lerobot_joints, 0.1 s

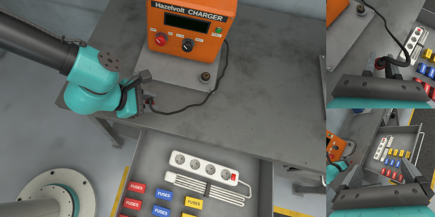R joints -14 6 126 72 -25 118, 521 -217 1114, 84 -1 -54, -17 -96 -24, 94. L joints -12 44 91 82 -14 77, 747 83 952, 75 -15 -65, -27 -96 -10, 27. Camera 667 -132 1451, 20 34 -92, 91 -41 4
{"right_j1.pos": -14.4, "right_j2.pos": 5.8, "right_j3.pos": 125.7, "right_j4.pos": 72.0, "right_j5.pos": -24.8, "right_j6.pos": 117.7, "right_grip.pos": 100, "left_j1.pos": -12.1, "left_j2.pos": 44.0, "left_j3.pos": 90.7, "left_j4.pos": 81.9, "left_j5.pos": -14.0, "left_j6.pos": 76.9, "left_grip.pos": 28}

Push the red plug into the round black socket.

{"right_j1.pos": -14.5, "right_j2.pos": 5.8, "right_j3.pos": 125.7, "right_j4.pos": 72.0, "right_j5.pos": -24.9, "right_j6.pos": 117.6, "right_grip.pos": 100, "left_j1.pos": -9.9, "left_j2.pos": 47.1, "left_j3.pos": 81.8, "left_j4.pos": 94.5, "left_j5.pos": -14.6, "left_j6.pos": 65.8, "left_grip.pos": 0}
